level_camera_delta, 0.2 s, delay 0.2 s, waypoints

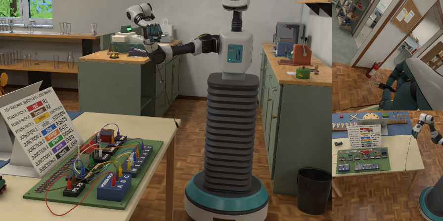R -43 193 2040, 27 92 -30, 60 -40 -69, 1, tips 18 35 106, 19 56 108, 6 45 62, -10 43 56, -22 42 51. Base. Camera 1416, 1 26 96, 100 -2 0

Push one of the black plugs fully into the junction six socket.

R526483507501502499499t500507497i502493496m500500501r500500500l501499501 B500500500
